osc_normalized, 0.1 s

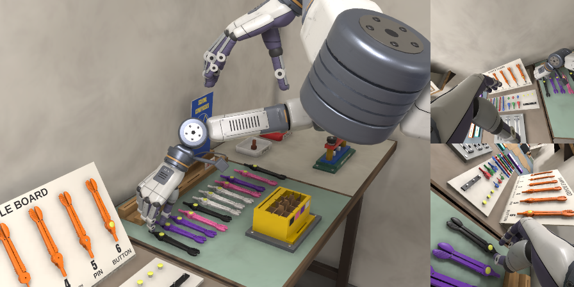R 724 -128 38, 16 -7 -99, 41 91 0, 9, tips 15 30 124, 15 64 126, 7 43 74, -10 40 66, -22 39 59. L 523 20 432, 0 0 -100, -100 0 0, 96, tips 15 12 123, 21 -106 124, 4 -106 125, -13 -107 122, -28 -104 102. Base. Camera 444 787 643, 15 -91 -39, -98 -18 4

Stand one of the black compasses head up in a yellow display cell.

[0.007, 0.000, -0.035, 0.000, 0.000, 0.000, 0.82, 0.000, 0.000, 0.000, 0.000, 0.000, 0.000, 0.000, 0.000, 0.000, 0.000, 0.000, 0.000, 0.000, 0.000, 0.000, 0.000, 0.000, 0.000, 0.000, 0.000, 0.000, -1.00, 0.000, 0.000, 0.000, 0.000, 0.000, 0.000, 0.000, 0.000, 0.000, 0.000, 0.000, 0.000, 0.000, 0.000, 0.000, 0.000, 0.000, 0.000]
